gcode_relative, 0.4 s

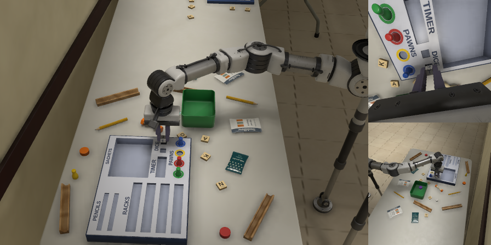R 897 157 62, 0 0 -100, 100 -1 0, 17. Base. Camera 797 1136 1056, 2 -73 -69, -100 -4 1

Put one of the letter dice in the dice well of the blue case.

G91 G1 X-0.6 Y-1.1 Z-7.8 A0.0 B0.0 C0.0 S0.0
